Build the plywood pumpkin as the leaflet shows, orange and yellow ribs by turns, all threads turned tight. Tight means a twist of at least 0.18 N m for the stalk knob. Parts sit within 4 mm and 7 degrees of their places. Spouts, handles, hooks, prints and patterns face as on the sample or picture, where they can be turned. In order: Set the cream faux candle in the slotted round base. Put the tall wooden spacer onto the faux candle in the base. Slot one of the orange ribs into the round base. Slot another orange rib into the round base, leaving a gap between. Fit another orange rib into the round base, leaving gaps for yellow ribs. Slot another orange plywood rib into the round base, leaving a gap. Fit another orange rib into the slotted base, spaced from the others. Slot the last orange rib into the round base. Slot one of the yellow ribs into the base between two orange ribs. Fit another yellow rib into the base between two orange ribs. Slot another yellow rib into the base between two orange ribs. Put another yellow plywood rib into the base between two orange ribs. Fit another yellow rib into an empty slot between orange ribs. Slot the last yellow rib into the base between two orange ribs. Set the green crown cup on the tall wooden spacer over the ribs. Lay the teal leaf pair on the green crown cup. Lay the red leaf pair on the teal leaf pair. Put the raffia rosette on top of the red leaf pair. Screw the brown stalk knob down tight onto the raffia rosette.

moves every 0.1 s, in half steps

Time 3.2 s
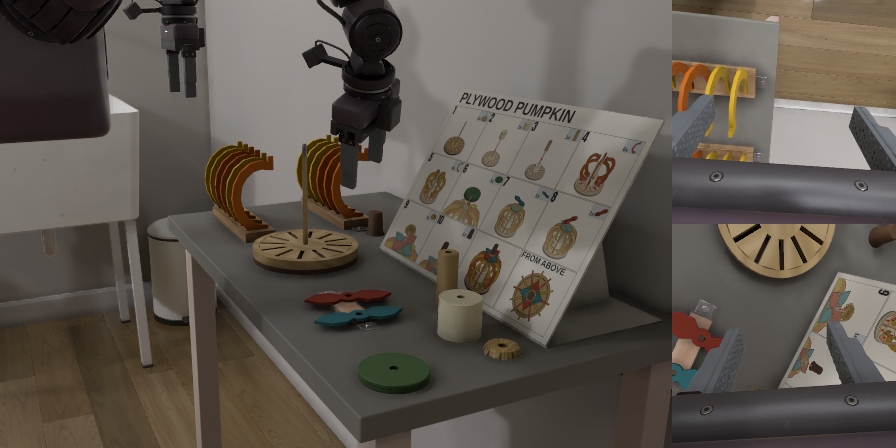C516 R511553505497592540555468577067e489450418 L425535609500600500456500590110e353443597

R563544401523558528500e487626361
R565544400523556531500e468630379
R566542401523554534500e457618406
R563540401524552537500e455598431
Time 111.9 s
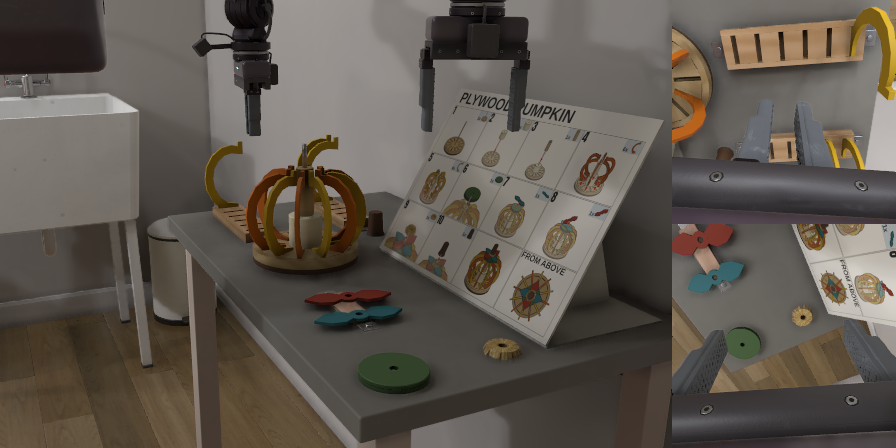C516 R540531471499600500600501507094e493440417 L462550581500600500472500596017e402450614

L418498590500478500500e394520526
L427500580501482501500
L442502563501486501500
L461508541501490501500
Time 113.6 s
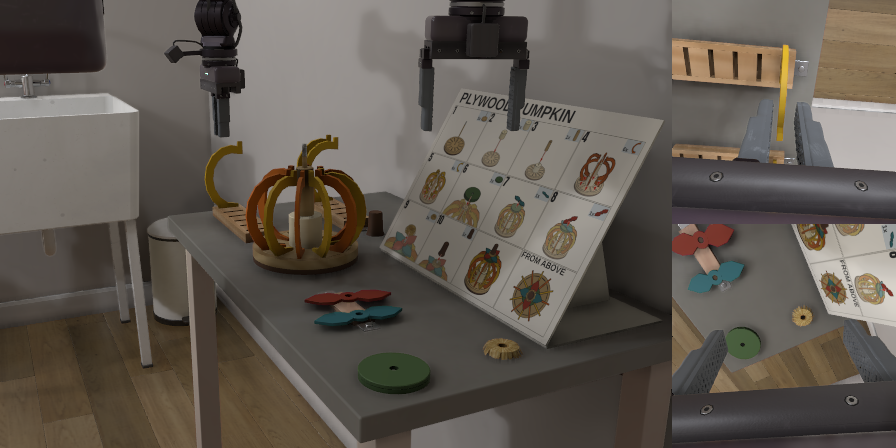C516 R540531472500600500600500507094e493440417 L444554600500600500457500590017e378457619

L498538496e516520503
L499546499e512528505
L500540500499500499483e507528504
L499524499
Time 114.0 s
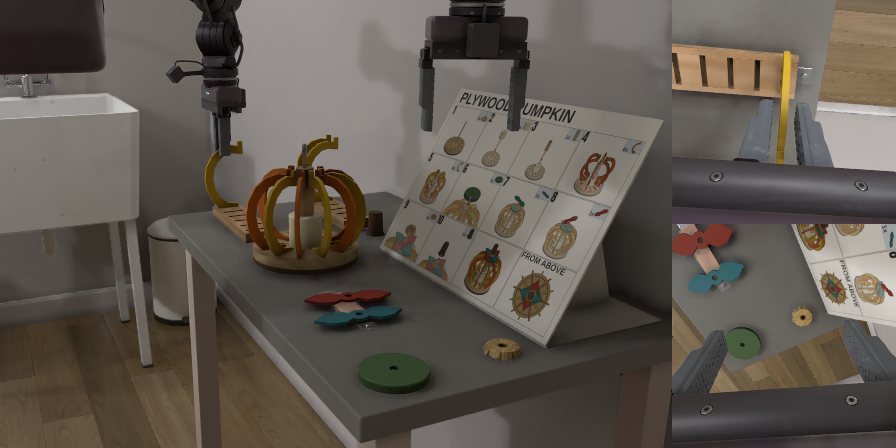C516 R540531472500600500600500507094e493440417 L444564600500600499457500590017e380463619

L497506497501500499500
L499498499
hold
hold
L499496499
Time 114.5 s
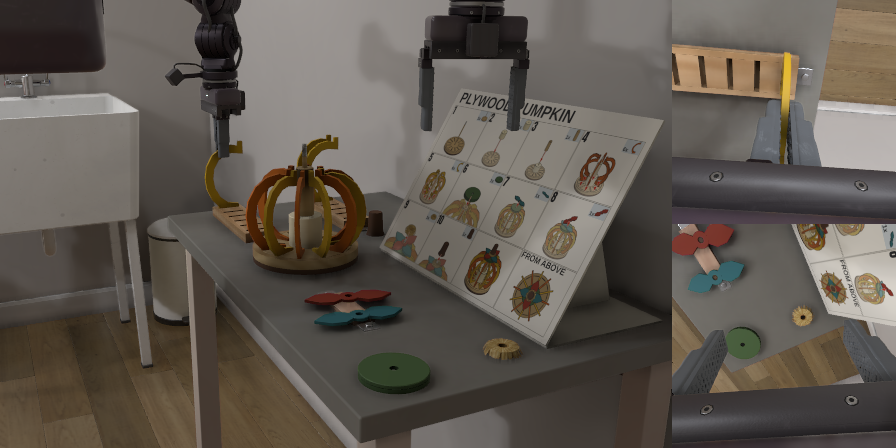C516 R540531471500600500600500507094e493440417 L444564600500600500457500590005e380463619

L499484499
L500468497
L502448489500502500500
L510432474500506500500
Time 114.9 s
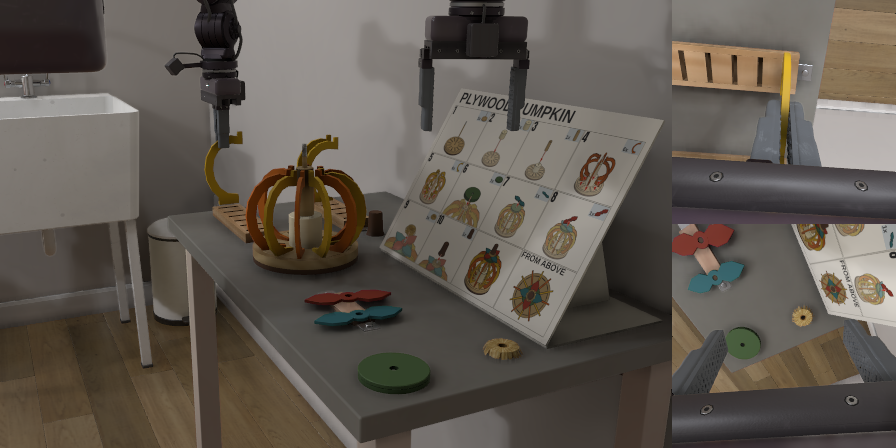C516 R540531472500600500600500507094e493440417 L445558599500600500458500591005e379462619

L521428443500512500500
L533428417500520500500e566458489
L542428404500524503500e582434482
L542426401499524501500e586428469
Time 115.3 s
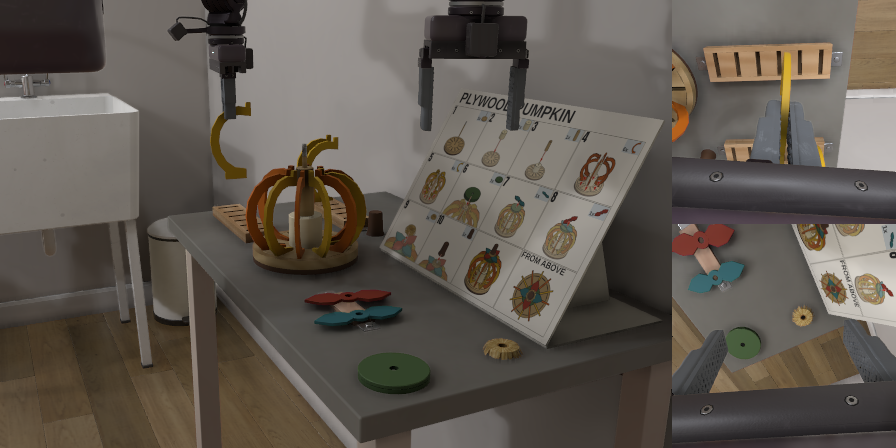C516 R540531472500600500600500507094e493440417 L452542584500600500470500595005e390452617

L539428401500524500500e578422460
L539428401500524500500e575424451
L539428401499522499500e569424440
L539430401499522499500e564436436
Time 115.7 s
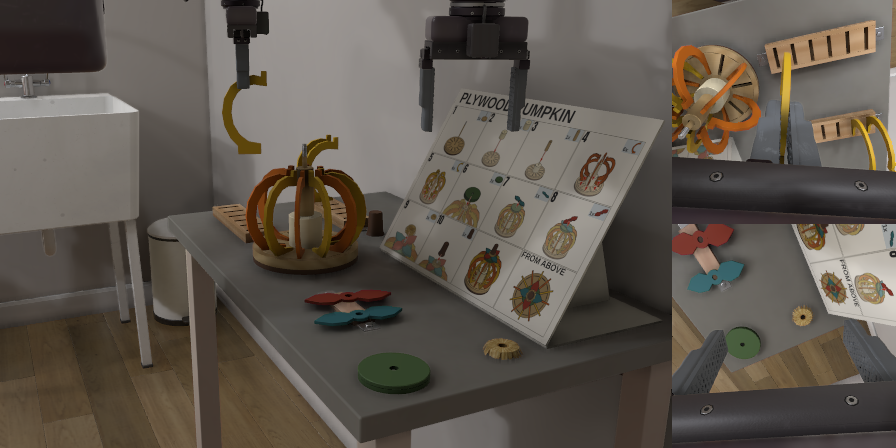C516 R540531471499600500600501507094e493440417 L460528565500600501486499599005e406435606

L540448400500524500500e568454435
L541474403499524501500e573474436
L533520420497520500500
L523566443499514499500
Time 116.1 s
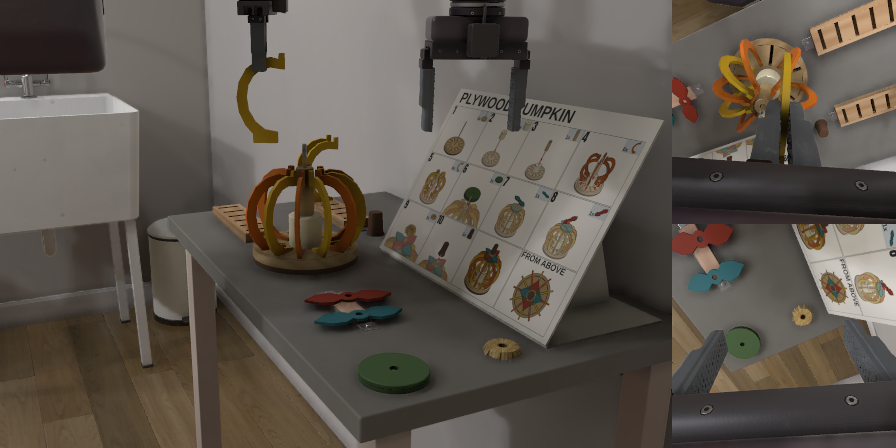C516 R540531471500600500600500507094e493440417 L469519543499600501503499600005e421429593

L511602470499508499500
L502618489499504499500
L497620500
L497610503
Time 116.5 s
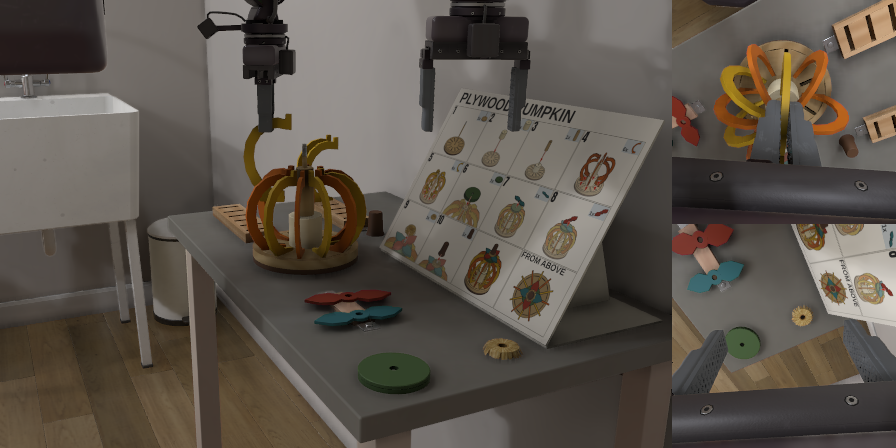C516 R540531471500600500600500507094e493440417 L472545537499600500509500600005e433442590

L496580502
L496548502
L496522502
L496506502
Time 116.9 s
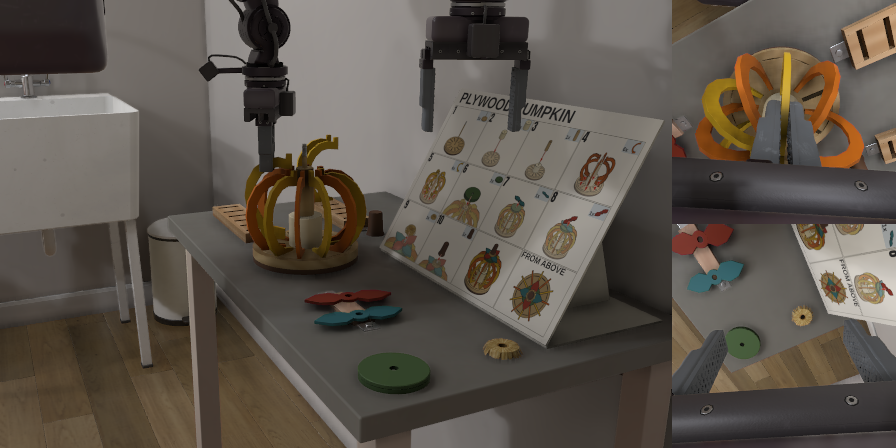C516 R540531471499600500600500507094e493440417 L472558537500600500509500600005e437450590

hold
hold
hold
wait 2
L497498503
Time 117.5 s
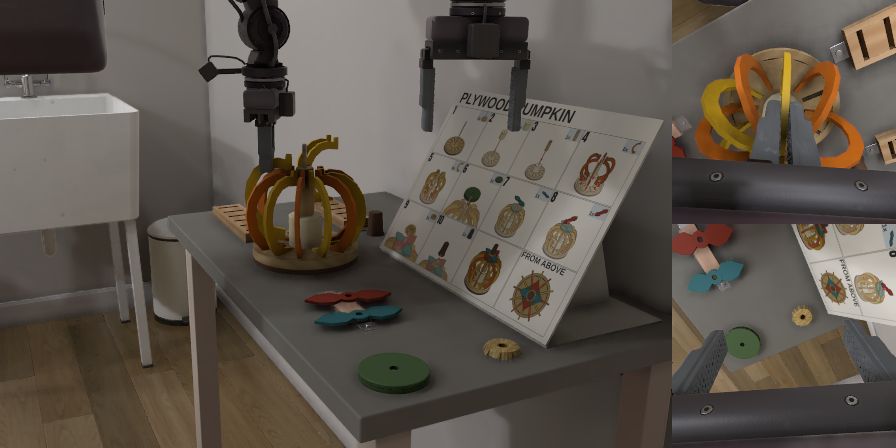C516 R540531471499600500600501507094e493440417 L472558537500600500509500600005e437450590

hold
hold
hold
L496500502
L494504500
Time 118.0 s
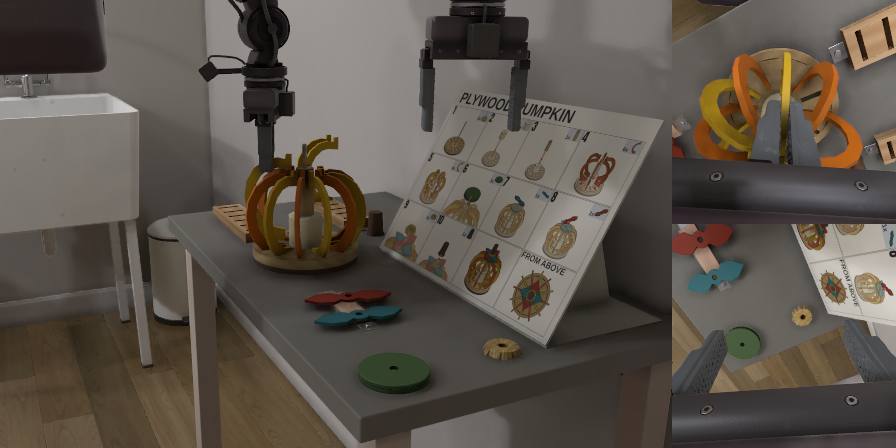C516 R540531471499600500600501507094e493440417 L472558537500600500509500600005e437450590

L493506502
L496508502
L499508501
L497510500
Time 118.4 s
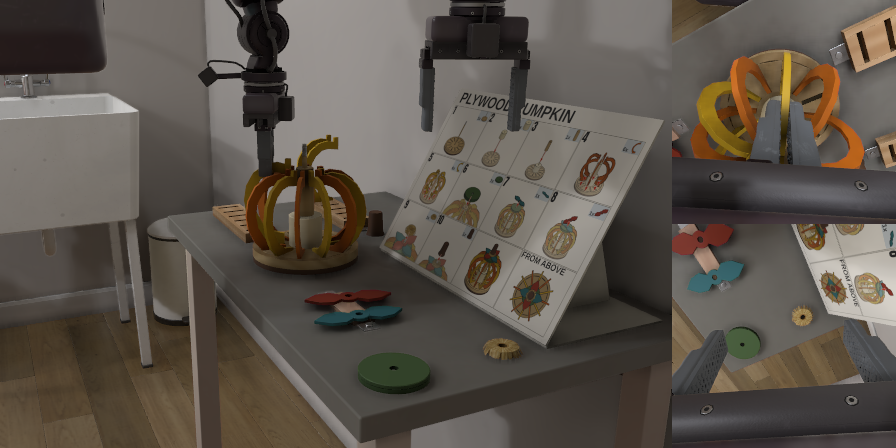C516 R540531471499600500600500507094e493440417 L471560537500600500509500600005e437451590

L496510502e505502494
L496510502
L497508500
L497510500
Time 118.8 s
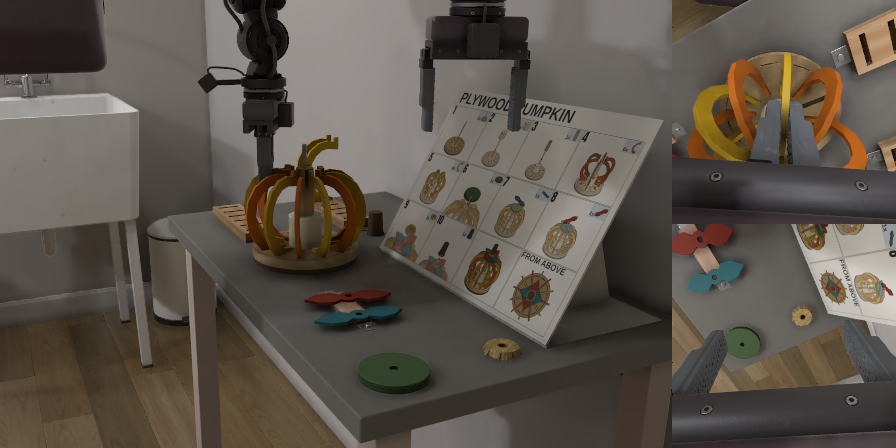C516 R540531471500600500600500507094e493440417 L471562537500600500509500600005e438451590

hold
L497502500
hold
hold
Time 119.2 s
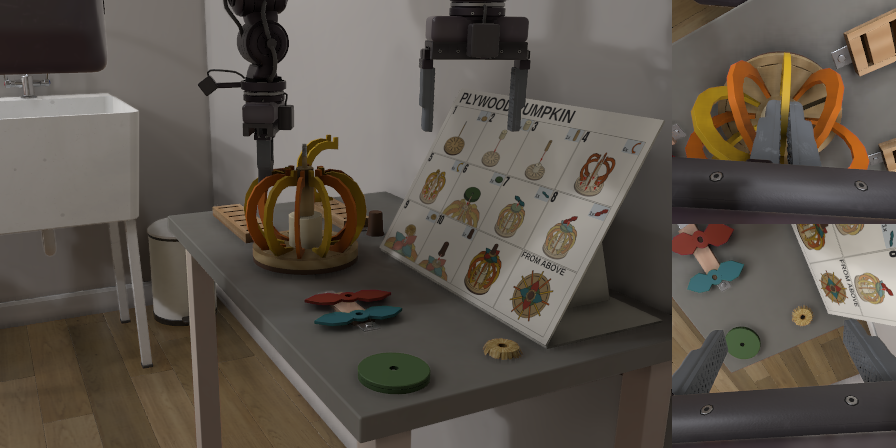C516 R540531471499600500600501507094e493440417 L471563537500600500509500600005e438452590

hold
hold
L499498501500500500512
hold
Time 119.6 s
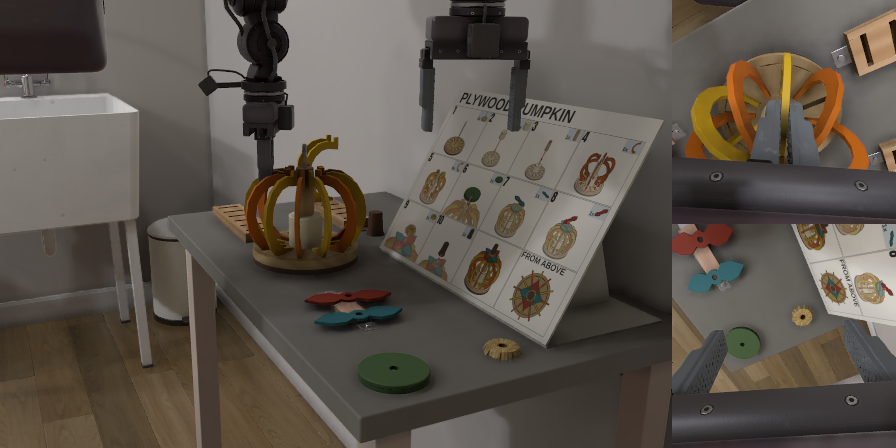C516 R540531471499600500600500507094e493440417 L471563537500600500509500600005e438452590

hold
hold
hold
hold
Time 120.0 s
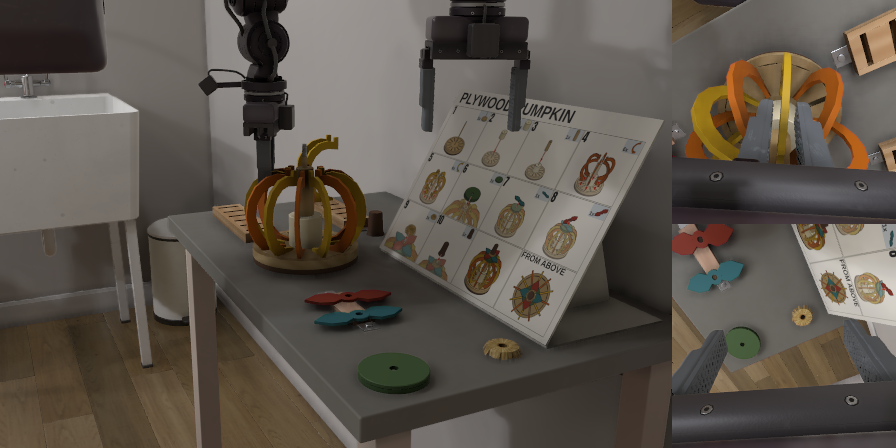C516 R540531471499600500600500507094e493440417 L471563537500600500509500600017e438452590

hold
L496486502
L496470502
L499450507500498500500
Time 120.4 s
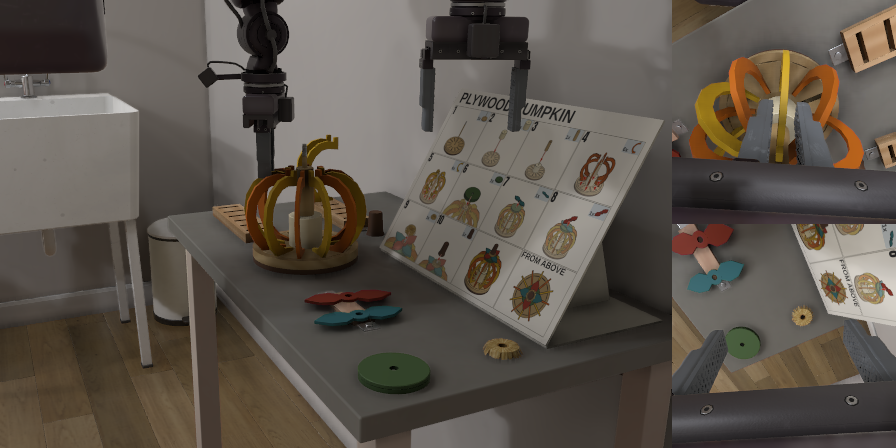C516 R540531471499600500600501507094e493440417 L471559538500600500509500600017e437450590

L501436517500496500500
L510450549500490500500e465470525
L519476584500484500500e460484534
L527494609500478500500e459500541
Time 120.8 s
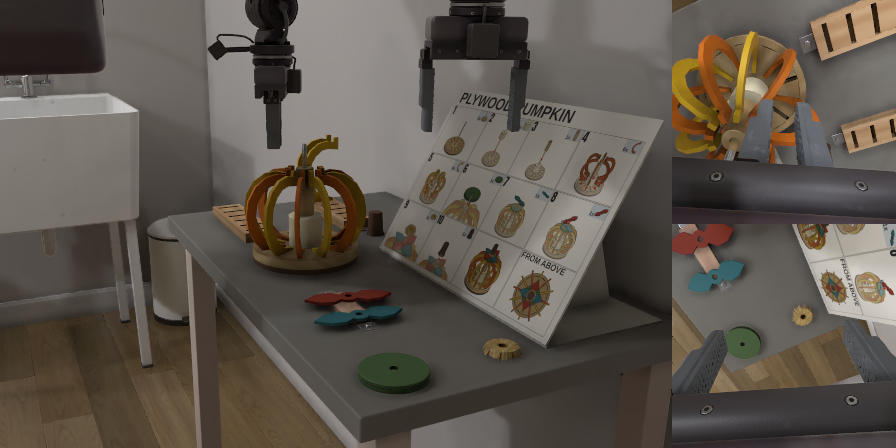C516 R540531471499600500600500507094e493440417 L475550551500600500499500600017e429445596

L529498621500476500500e460506539
L529500624500476500500e463524539
L529500621501476499500e468528533
L527500620501474499500e479518521
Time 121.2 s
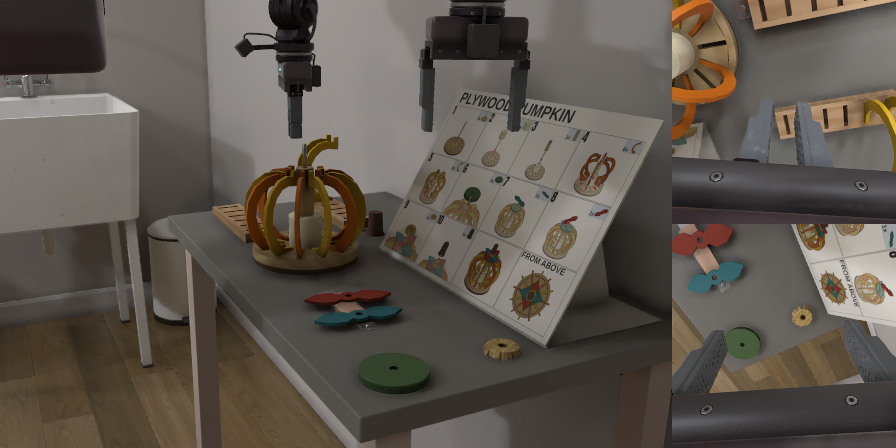C516 R540531471499600500600500507094e493440417 L482550578500600500480500598017e420448605

L529498621500474500500
L529498621500476500500
L530498620501476499500
L523500603501480499500e514528499
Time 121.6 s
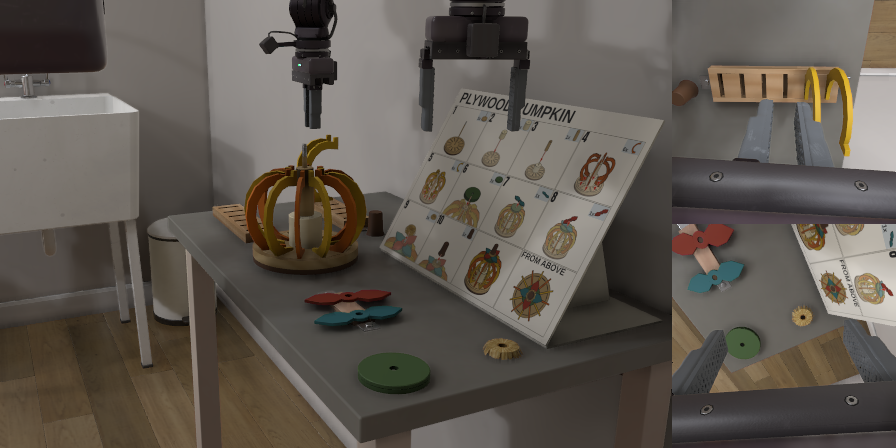C516 R540531471500600500600500507094e493440417 L488550602500600499464500593017e418451607

L519502578501484499500
L510512546503490500500
L504522517501496501500
L499518501
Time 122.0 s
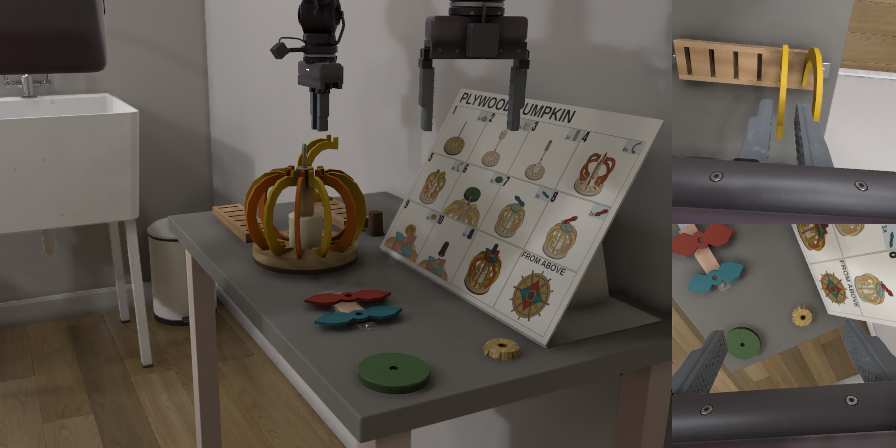C516 R540531471500600500600500507094e493440417 L491554613499600500457500590017e421456606

hold
hold
hold
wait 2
L497500497
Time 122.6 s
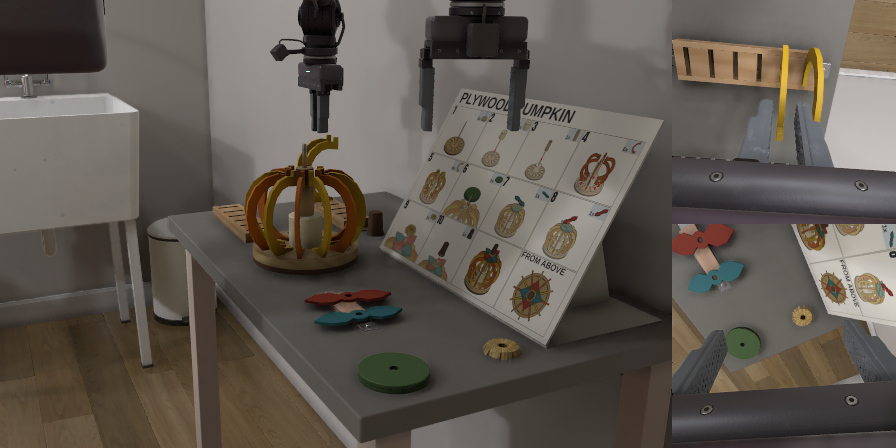C516 R540531471500600500600500507094e493440417 L491554613500600500457500590017e421456606

hold
hold
hold
L497518500
L497536500
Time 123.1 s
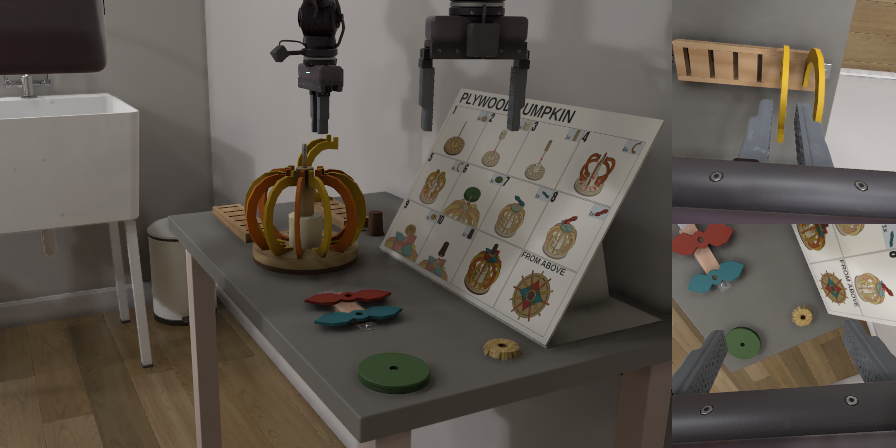C516 R540531471500600500600500507094e493440417 L491556613500600500457500590017e422457606

L499544499
L499540499501500499483e508534499
L499524499e504528501
L496508499
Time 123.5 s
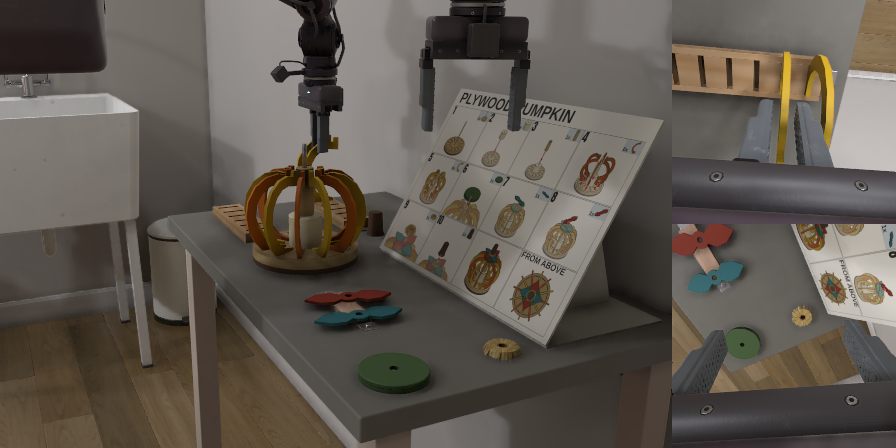C516 R540531472500600500600500507094e493440417 L491564613500600501457499590017e422463607

hold
hold
hold
L499496499
L499482499
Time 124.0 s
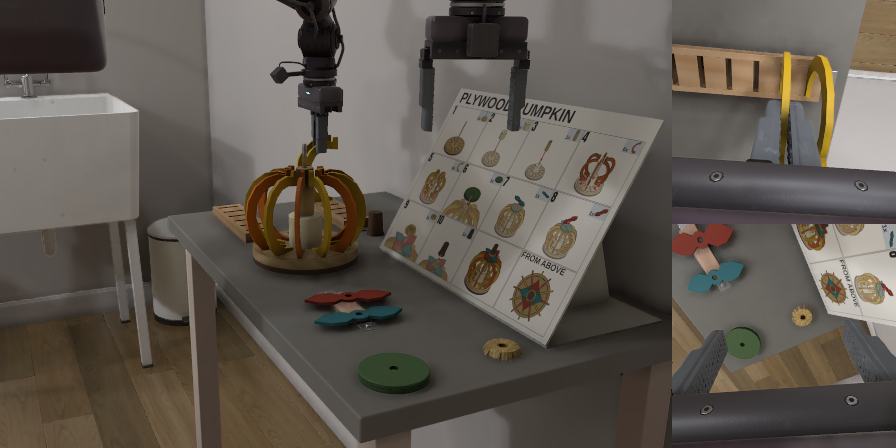C516 R540531471500600500600500507094e493440417 L491564613500600501457499590005e422463607

L497470497499502499500
L497466492500510500500
L497472479500524500500
L500480457500548500500
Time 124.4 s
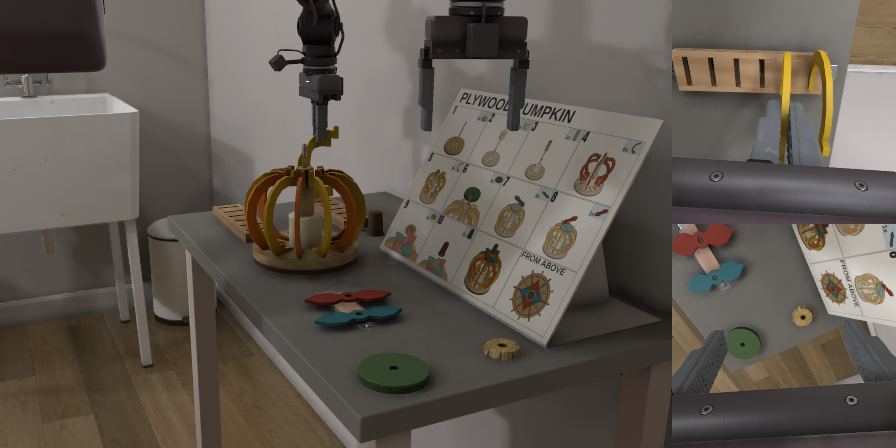C516 R540531472500600500600500507094e493440417 L491559612500600500462500593005e421460607

L502490440499570501500
L504492426500584500500e524476479
L504492420500590500500e527478476
L502492419500592500500e522492482
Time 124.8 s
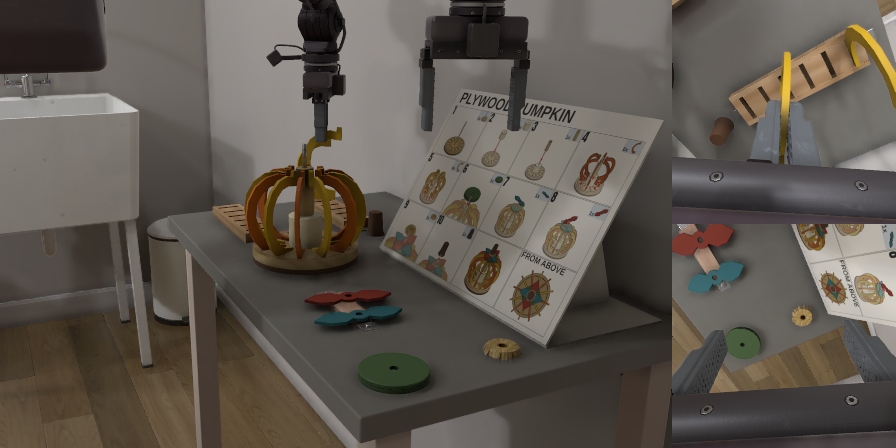C516 R540531471499600500600501507094e493440417 L492556596500600500525500597005e424455604

L503492418500594500500
L504490420500594500500
L504492420500594500500
L502492419500594500500e534478461
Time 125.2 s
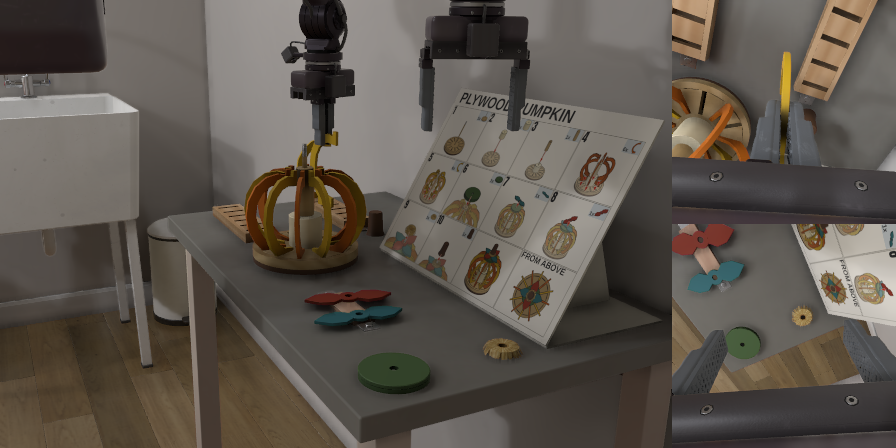C516 R540531471500600500600500507094e493440417 L493555578500600500582500557005e429451599

L502492419500594500500e533472457
L504490420500594500500
L504492420499594499500
L502492425499590499500
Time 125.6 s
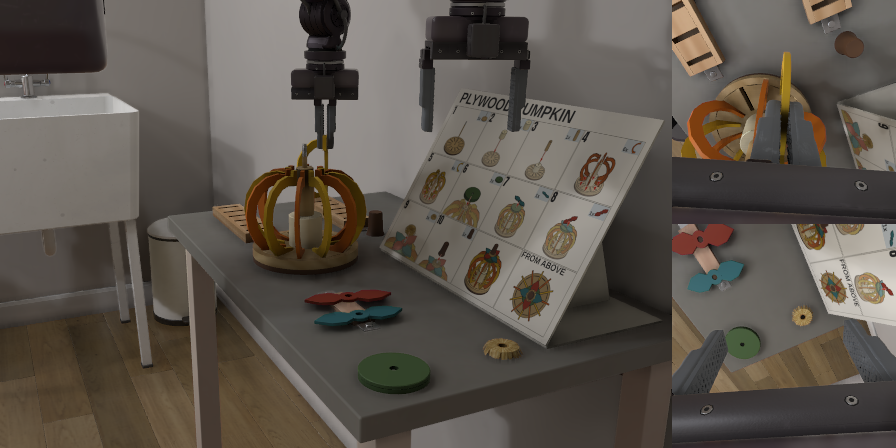C516 R540531471499600500600500507094e493440417 L494553562500600500600500497005e436446590

L501494432500580500500e528480450
L500502449500560500500
L500510470500538500500
L498522487499516499500e514524493
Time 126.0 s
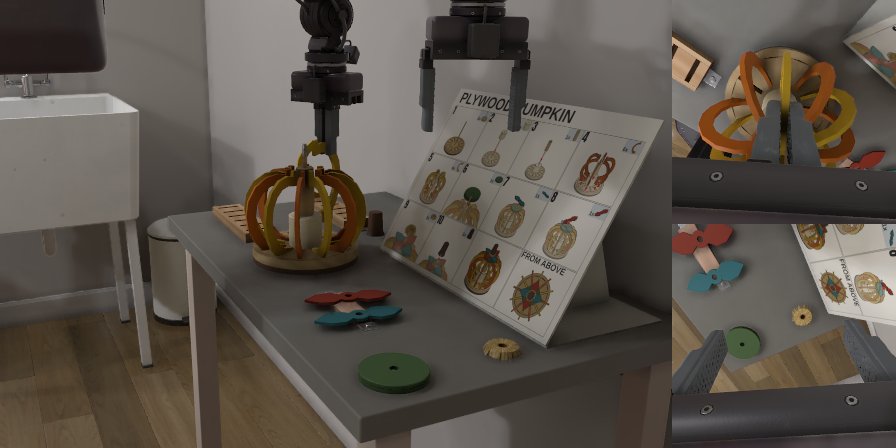C516 R540531471499600500600500507094e493440417 L495553549500600500584500446005e440443582

L499530499499504499500e510536506
L497520503e509530505
hold
hold
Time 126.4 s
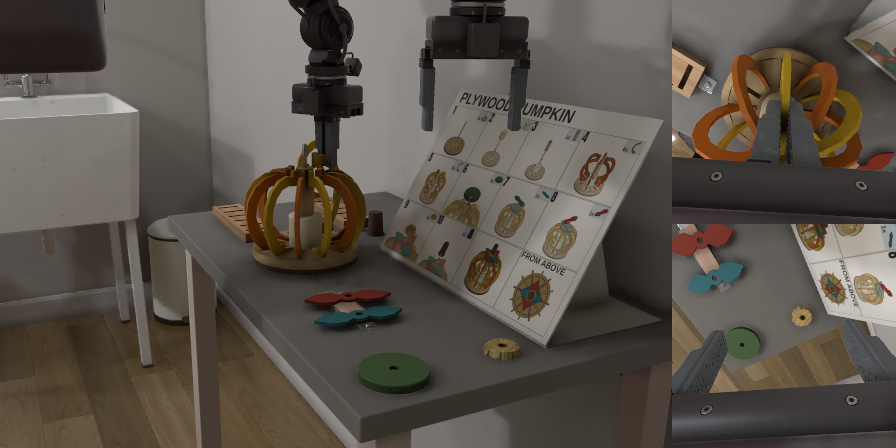C516 R540531472500600500600500507094e493439417 L496558548500600500582500443005e441448583

hold
L497500500
L497504503500500500500
L497506503
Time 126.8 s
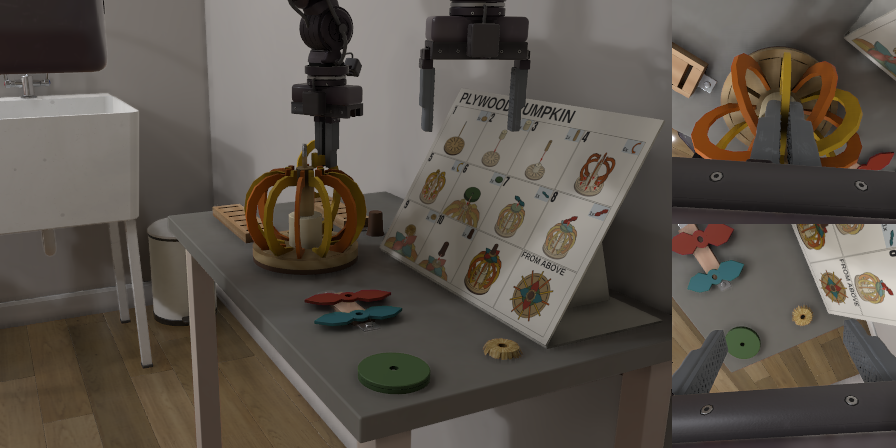C516 R540531471500600500600500507094e493440417 L495558548500600500582500443005e441448583

L497506503
L497508500
L497510500
L496510502
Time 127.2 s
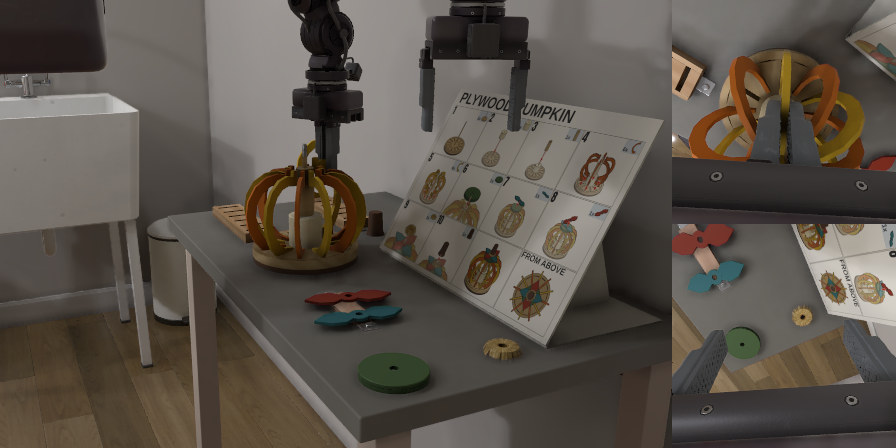C516 R540531471499600500600501507094e493440417 L496560548500600500582500443005e442449583

L496510502
L497508500
L497508500
L497506500
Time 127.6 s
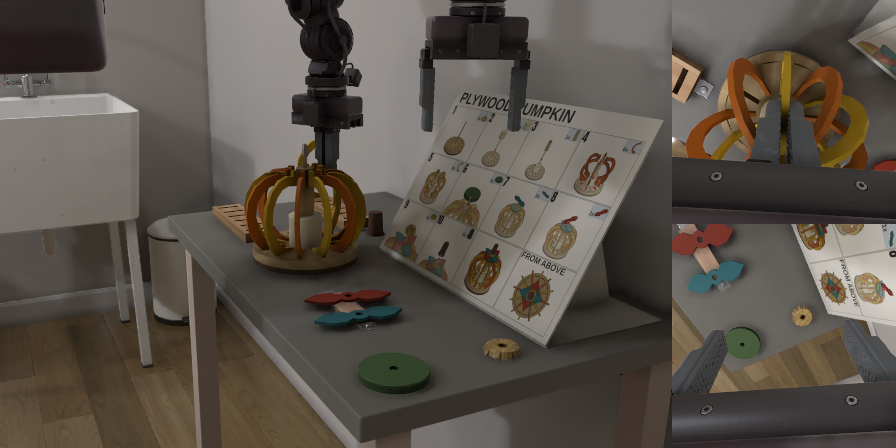C516 R540531471499600500600500507094e493440417 L495563548500600500582500443005e443451583

hold
hold
hold
L497498500500500500512
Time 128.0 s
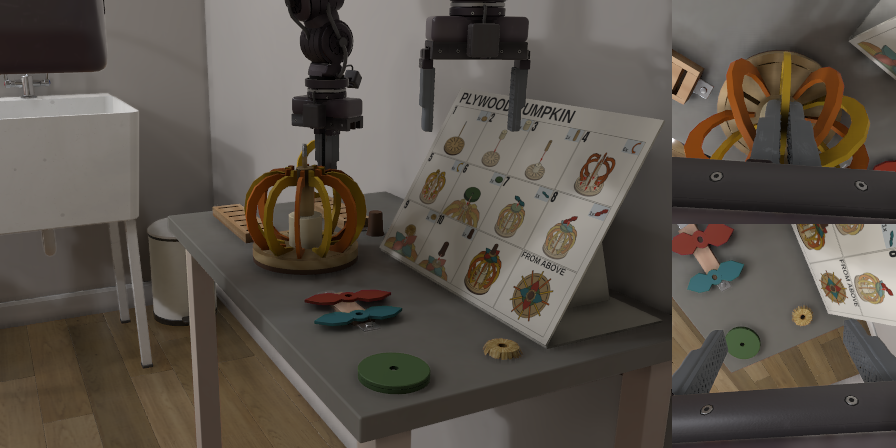C516 R540531471499600500600500507094e493440417 L495563548500600500582500443005e443451583

hold
hold
hold
hold
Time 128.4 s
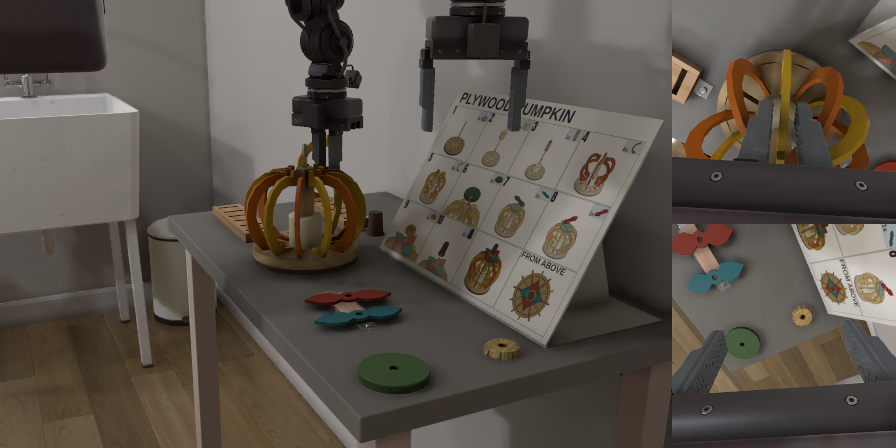C516 R540531471499600500600500507094e493440417 L495563548500600500582500443017e443451582

hold
L497490503
L497474503
L495456512500502500500
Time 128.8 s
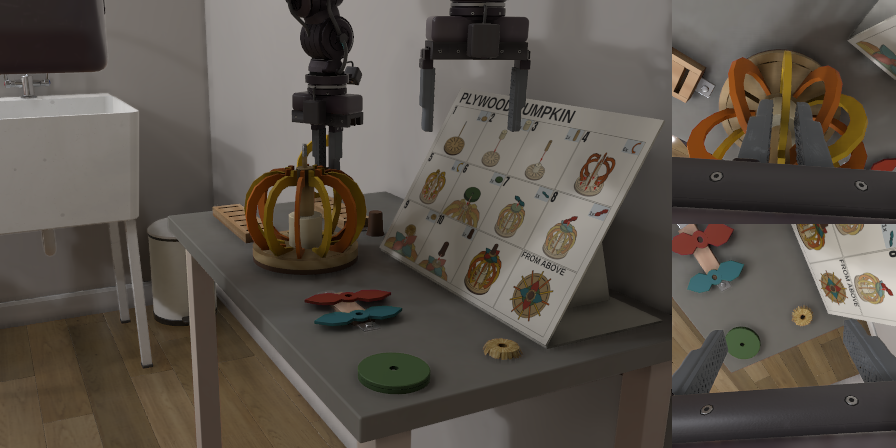C516 R540531471499600500600501507094e493440417 L496561549500600500582500443017e442449583

L493438532500506500500
L491444561500514500500
L486468597500520500500e459494549
L482490620500524500500e452522567
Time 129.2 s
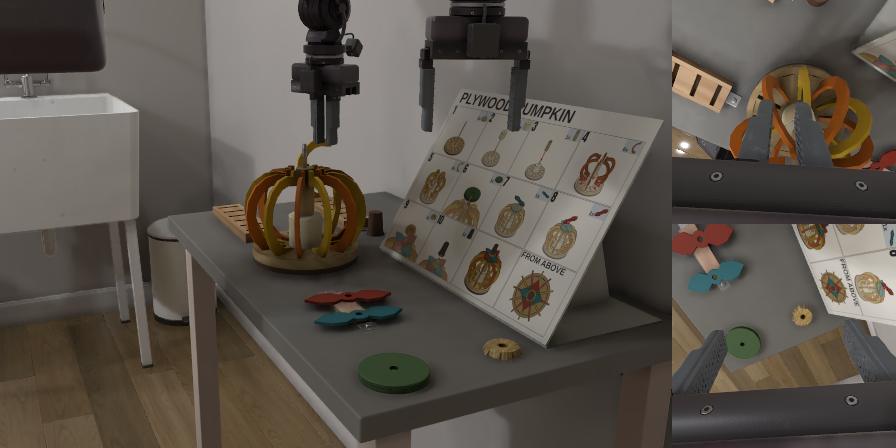C516 R540531471499600500600500507094e493440417 L494551558500600500577500437017e434444590

L484498630500526500500e453532562
L484500630500526500500e457530552
L484500627500526500500e462530543
L482498626500526500500e468526533
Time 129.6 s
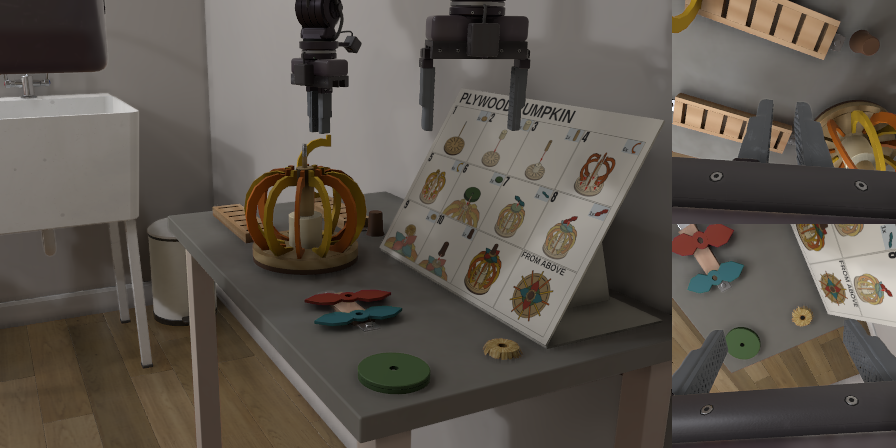C516 R540531472500600500600500507094e493440417 L491550590500600499562499422017e423450603

L481500627501526501500e475520523
L483500619503526500500e484520515
L485502602501522499500
L489508573500516500500
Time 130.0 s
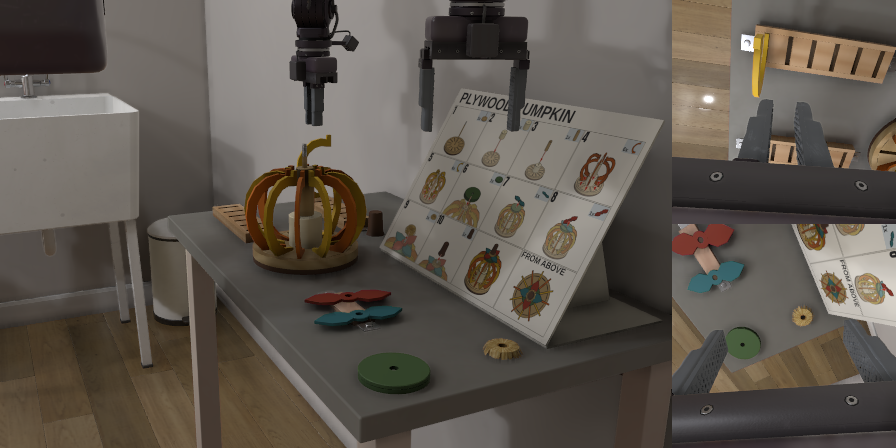C516 R540531471499600500600500507094e493440417 L488551615500600500547500412017e417454608

L494518537e511524499
L496518510e510528501
L496510502501502499500e508518499
hold
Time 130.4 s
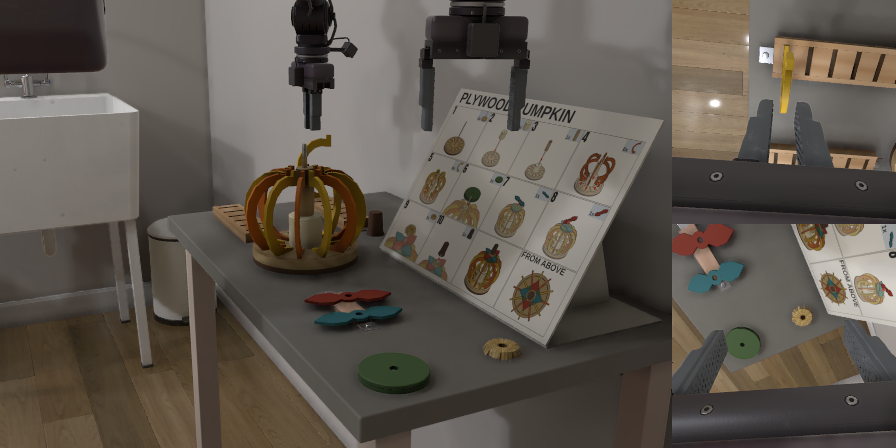C516 R540531472500600500600500507094e493440417 L487554621500600500543500410017e417457609

hold
hold
L500516497
L500536497
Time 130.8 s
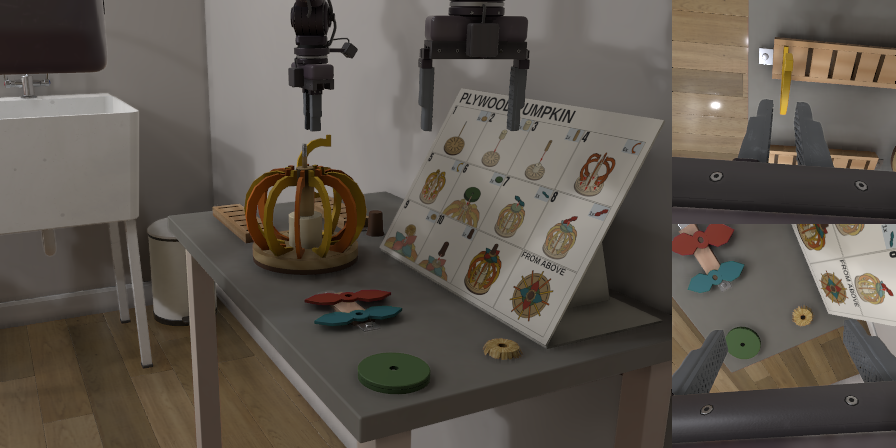C516 R540531471500600500600500507094e493440417 L487555621500600500543500410017e418458609

L499546499
L499542499500500500483
L497524497
hold
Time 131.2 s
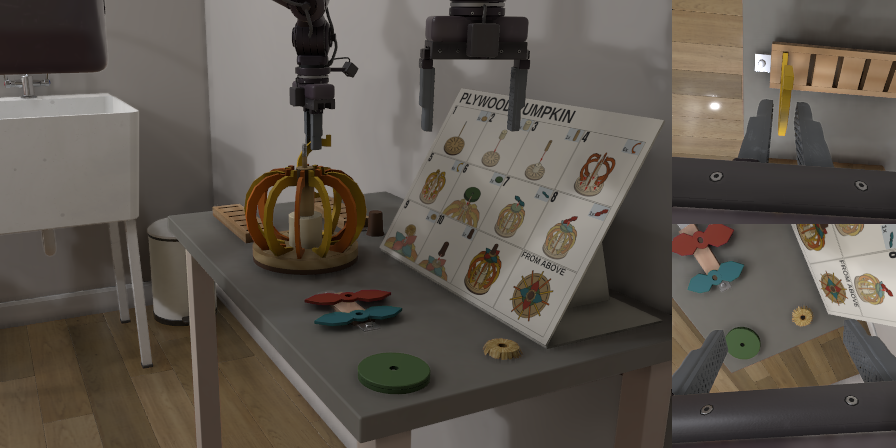C516 R540531472499600500600501507094e493440417 L487564621500600500543500410017e420462608

hold
hold
hold
L497496500
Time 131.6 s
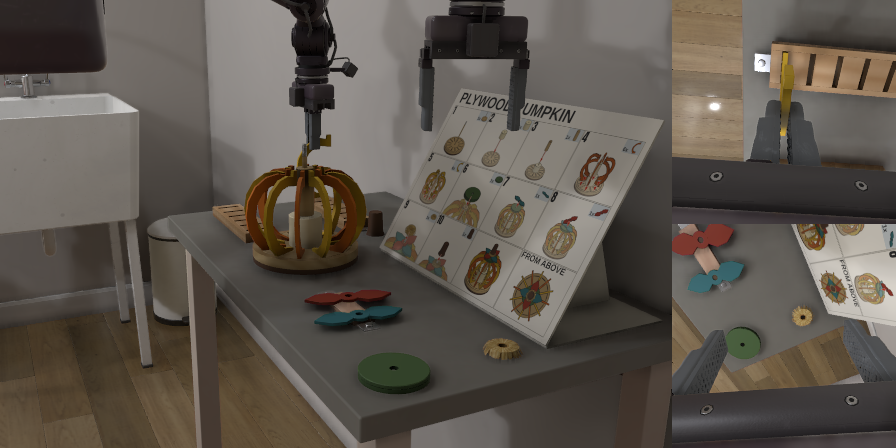C516 R540531471500600500600500507094e493440417 L487564621500600500543500410005e419462608

L497484500
L497470497
L496452489500506500500
L496436475500516500500
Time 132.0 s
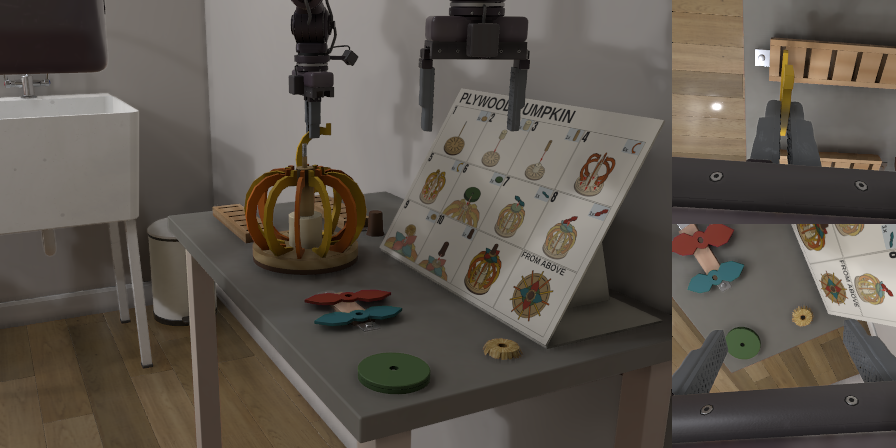C516 R540531472499600500600500507094e493440417 L487556619500600500540500408005e418459609

L492434442500536500500
L489440413500554500500
L486442397501564501500
L486440392500568503500
